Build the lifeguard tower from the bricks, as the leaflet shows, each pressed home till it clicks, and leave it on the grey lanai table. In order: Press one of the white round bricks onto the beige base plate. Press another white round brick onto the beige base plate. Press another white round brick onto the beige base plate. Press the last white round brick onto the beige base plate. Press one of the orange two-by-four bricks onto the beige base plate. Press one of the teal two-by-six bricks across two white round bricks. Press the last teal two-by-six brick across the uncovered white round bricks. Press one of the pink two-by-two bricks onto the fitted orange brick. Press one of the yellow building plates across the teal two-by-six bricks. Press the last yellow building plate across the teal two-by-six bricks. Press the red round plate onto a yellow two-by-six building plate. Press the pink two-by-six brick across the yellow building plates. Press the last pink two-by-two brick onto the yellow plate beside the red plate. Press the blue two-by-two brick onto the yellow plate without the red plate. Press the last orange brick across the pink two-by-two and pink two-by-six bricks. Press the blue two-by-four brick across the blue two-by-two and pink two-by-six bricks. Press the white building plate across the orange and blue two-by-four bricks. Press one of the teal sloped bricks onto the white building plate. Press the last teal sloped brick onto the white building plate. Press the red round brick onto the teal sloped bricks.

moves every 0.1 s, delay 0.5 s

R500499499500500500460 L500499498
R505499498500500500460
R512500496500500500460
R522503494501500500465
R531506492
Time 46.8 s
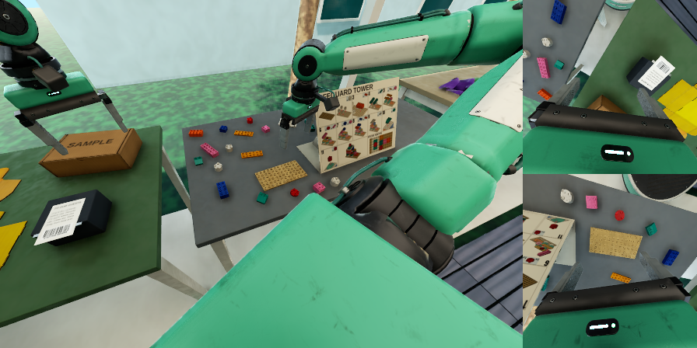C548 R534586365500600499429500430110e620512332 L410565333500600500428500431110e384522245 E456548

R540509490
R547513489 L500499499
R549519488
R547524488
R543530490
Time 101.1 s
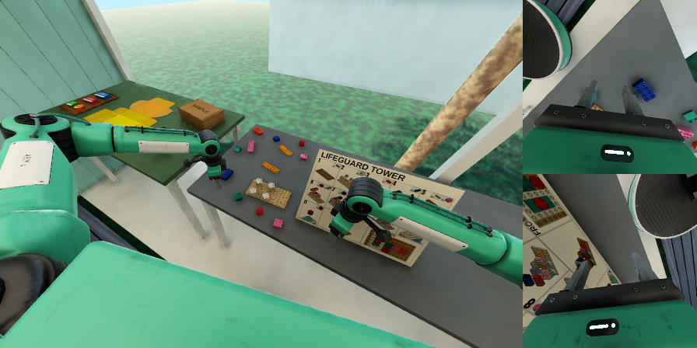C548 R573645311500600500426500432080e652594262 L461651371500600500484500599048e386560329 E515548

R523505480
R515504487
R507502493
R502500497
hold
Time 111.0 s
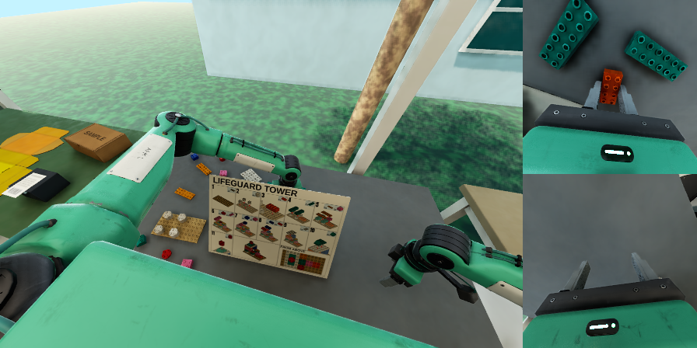C548 R605651284500600500426500432080e667576218 L532666356500600500600500505031e447571350 E515548

hold
hold
L499490499
L497481499
L489474502500498500500
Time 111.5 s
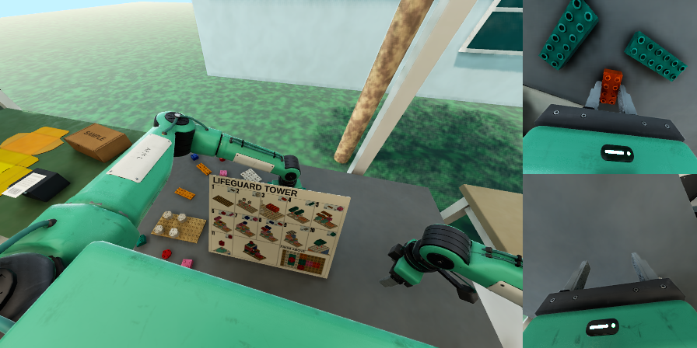C548 R605651284500600500426500432080e667576218 L532666356501600500600499505031e447571350 E515548

L478473504500495500500
L461477507500491500500
L446483509500487500500e450485494
Re500501501 L440487508499486500500e447486490
L440489507499486500500e447489487
L440492504500486501500e446493483
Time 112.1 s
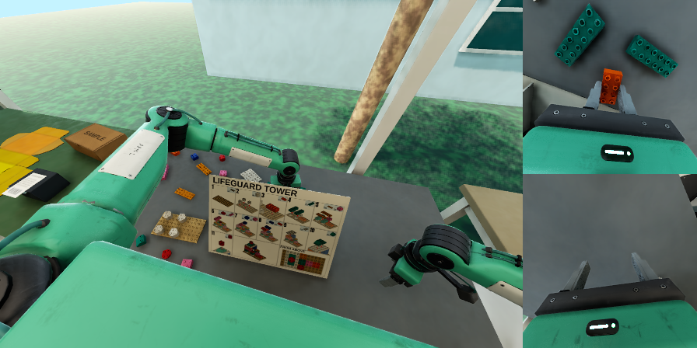C548 R605651284500600500426500432080e667576218 L528658357501600500600499508031e444567350 E515548

L440491502500485501500e446493479
L440493497500484500500e448496476
L440493495500484500500e449494471
L441494491500483500500
L443495487499481500500
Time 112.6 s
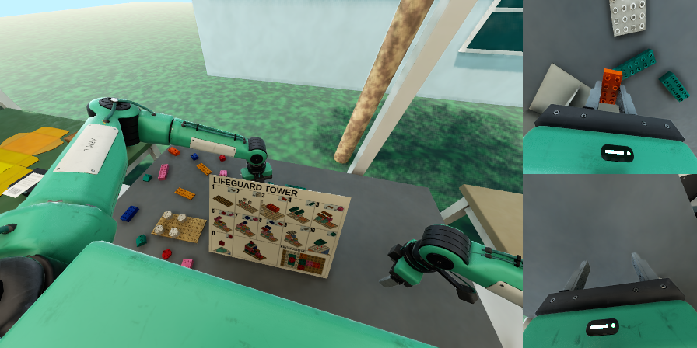C548 R605651284500600499426500432080e667576218 L503650361501600500596499529031e417559346 E515548

L446496483499480501500
L449497478500479501500
L455499470500478500500
L460502464500477500500
L469507458500476501500
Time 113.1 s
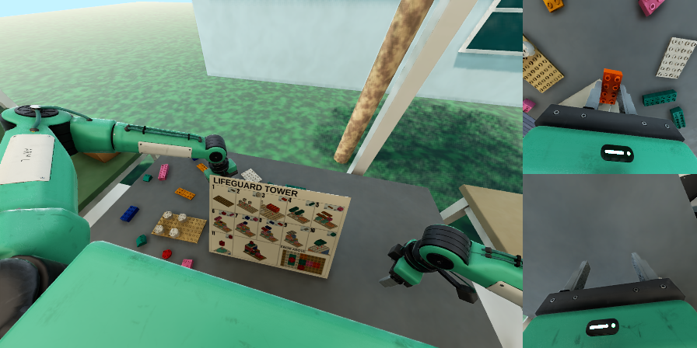C548 R605651284500600500426500432080e667576218 L467646358501600501580499560031e388556331 E515548

L480512454500476500500
L491517459500479500500
L498522467499483500500e497502496
L502524480499490500500e504502507
L502522492500496500500e506505510
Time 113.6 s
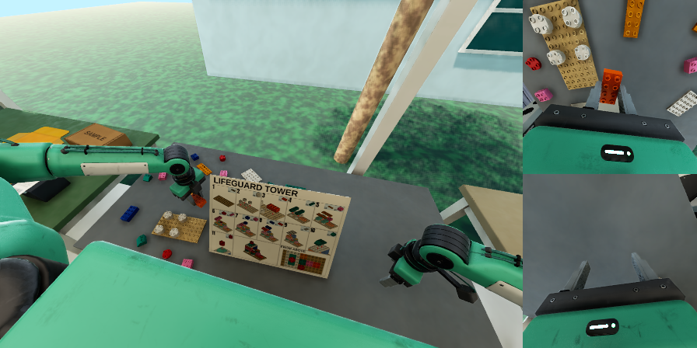C548 R605651284500600500426500432080e667576219 L444646345501600501552499585031e365558307 E515548

L500517497
L500510499
L500504499
L500501500
L500500500
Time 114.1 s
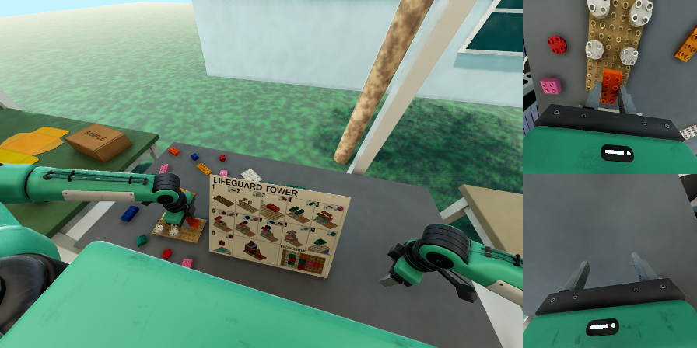C548 R605651285500600500426500432080e667576219 L439657326500600501520499598031e360561298 E515548

hold
hold
hold
hold
L501499499
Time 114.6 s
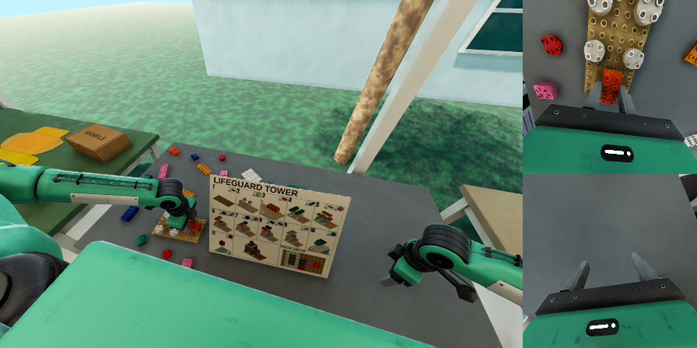C548 R605651285500600500426500432080e667576219 L439662326500600501519499598031e361562300 E515548

hold
hold
L500500499
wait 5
L496499499
L493499499
L492499498
L492499498
L495500499
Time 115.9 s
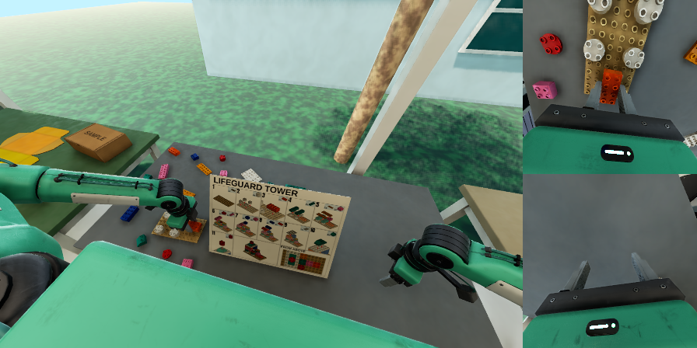C548 R605651285500600500426500432080e667576219 L440662326500600501520499598031e361562301 E515548

L499501500
L501502499
L502503499
L502503499
L502504499
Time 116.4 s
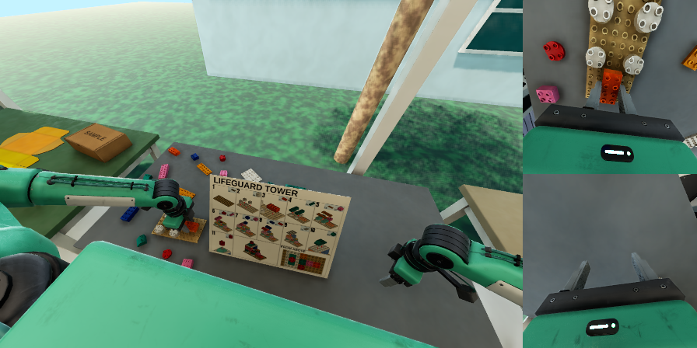C548 R605651285500600500426500432080e667576219 L436662326501600501520499598031e359562297 E515548

L501508499
L500513499
L499514499
L499516499
L499517499
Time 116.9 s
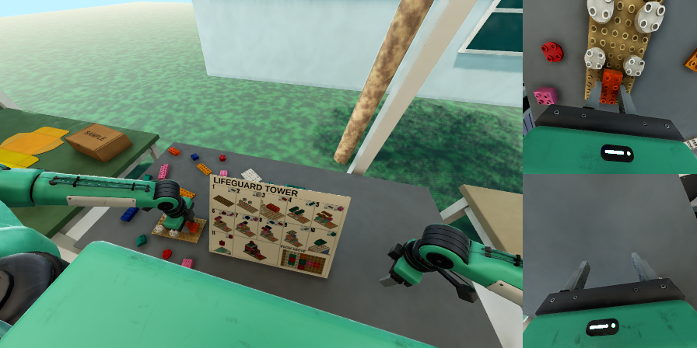C548 R605651285500600500426500432080e667576219 L437663326500600501520499598031e360562298 E515548

hold
hold
hold
L499509499
L499501499500500500518
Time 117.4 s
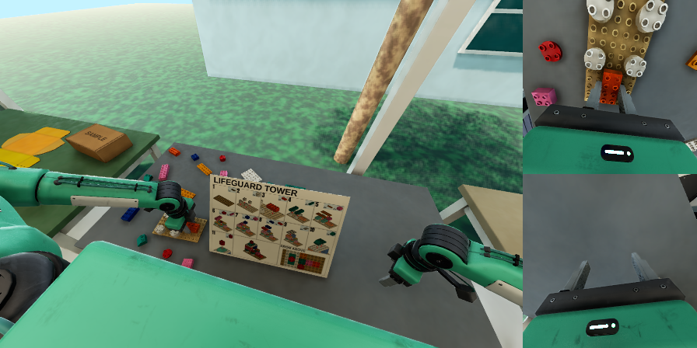C548 R605652285500600500426500432080e667577220 L437665327500600501520499598031e360563301 E515548

L499500499
hold
L500498498
L500496498
L500490499
L500483501
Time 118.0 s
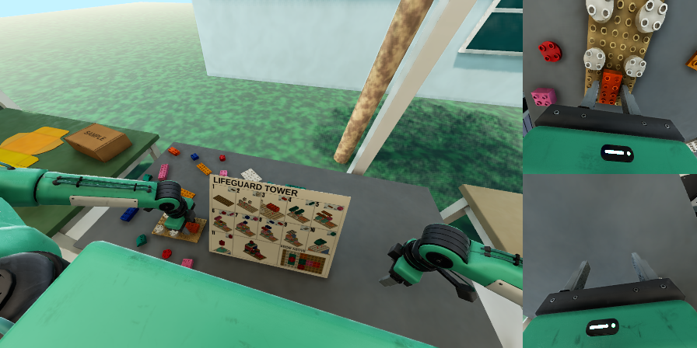C548 R605651285500600499426500432080e667576219 L437664326500600501520499598049e361563299 E515548

L503477510500496500500
L508475522500492500500
L517479535500488500500
L524483544500485500500
L530486546500483500500
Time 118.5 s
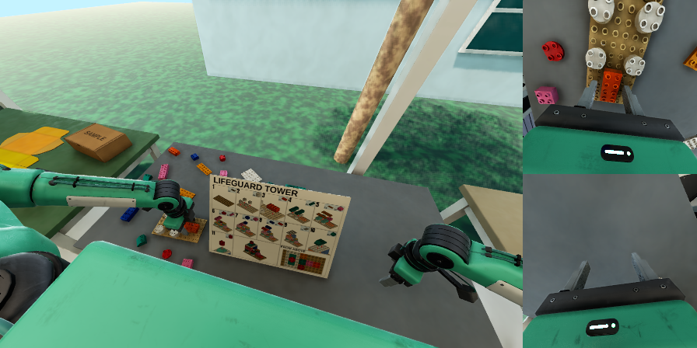C548 R605651285500600500426500432080e667576219 L437662325500600501520499598049e360563298 E515548

L534488544500483500500e532495543
L537490541500484500500
L540491538500483500500
L544493534500483499500
L546495532501482499500
